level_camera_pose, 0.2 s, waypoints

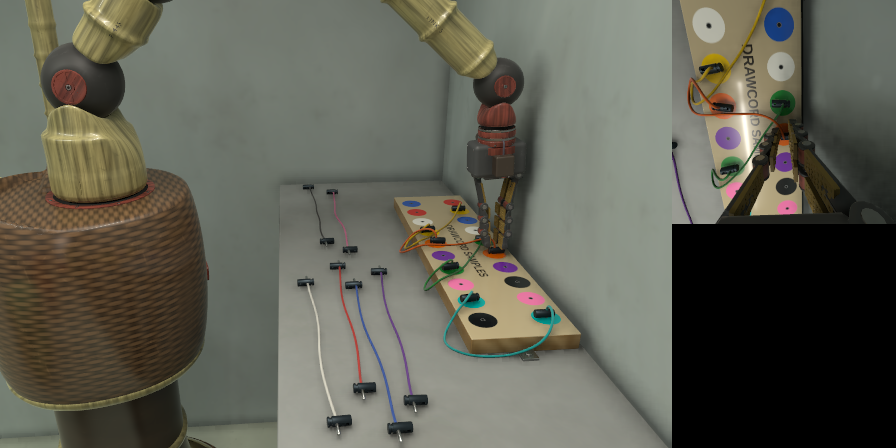R 290 418 975, 7 100 -1, 99 -7 9, 14. Base. Camera 475, 0 37 93, 100 0 0
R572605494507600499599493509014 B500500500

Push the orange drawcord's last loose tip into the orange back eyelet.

R573604493504600501600496509040
